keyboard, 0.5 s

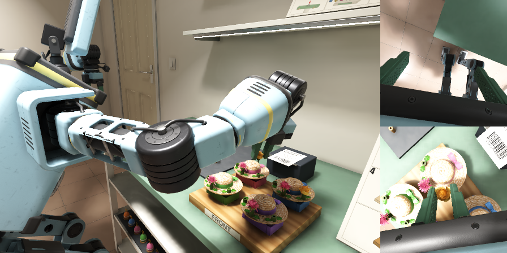R 197 271 584, -8 93 35, 98 1 20, 23. L -453 202 1071, 0 100 0, 73 0 -69, 110. Base. Camera 407, 0 31 95, 100 0 0

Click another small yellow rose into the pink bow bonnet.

R> d4 f9 s5 x23
